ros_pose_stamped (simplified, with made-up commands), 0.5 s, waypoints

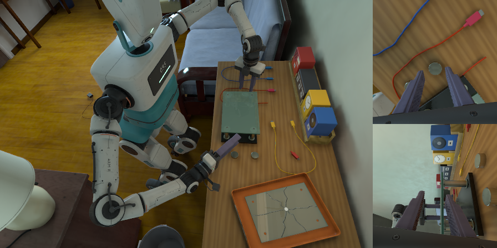R 462 -78 105, 47 88 5, -11 11 -99, 44. L 430 267 55, 0 0 -100, 96 -28 -1, 44. Base. Camera 524 -527 861, -31 50 -81, 92 37 -12
right_pose: {position: {x: 0.4621, y: -0.0785, z: 0.1045}, orientation: {x: -0.655, y: 0.218, z: -0.122, w: 0.713}}
right_gripper: {position: 0.0440}
left_pose: {position: {x: 0.4302, y: 0.2667, z: 0.0551}, orientation: {x: -0.800, y: -0.599, z: 0.001, w: 0.002}}
left_gripper: {position: 0.0444}
base: {forward: 0.0000, left: 0.0000, turn_left: 0.000}

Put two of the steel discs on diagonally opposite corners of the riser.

right_pose: {position: {x: 0.4834, y: -0.0865, z: 0.1217}, orientation: {x: -0.579, y: 0.393, z: -0.135, w: 0.701}}
left_pose: {position: {x: 0.4305, y: 0.2666, z: 0.0426}, orientation: {x: -0.782, y: -0.623, z: -0.002, w: -0.001}}
